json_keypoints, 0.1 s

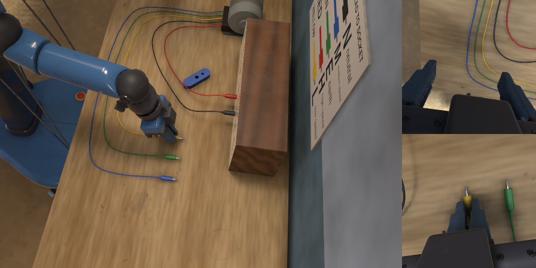R 567 -311 17, 37 0 -93, -1 -100 -1, 11. L 474 156 131, 0 0 -100, 0 -100 0, 94. Camera 651 -815 966, -1 48 -88, 99 11 5
{"right": {"points": [521.9, -311.8, 128.6, 566.8, -296.1, 17.3, 566.5, -326.8, 17.1]}, "left": {"points": [474.2, 156.3, 251.5, 474.2, 99.3, 131.5, 474.2, 213.3, 131.5]}}

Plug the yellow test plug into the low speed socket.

{"right": {"points": [522.9, -306.7, 142.2, 567.8, -296.4, 30.9, 567.6, -316.4, 30.8]}, "left": {"points": [474.4, 156.1, 251.4, 474.4, 99.1, 131.4, 474.2, 213.1, 131.4]}}
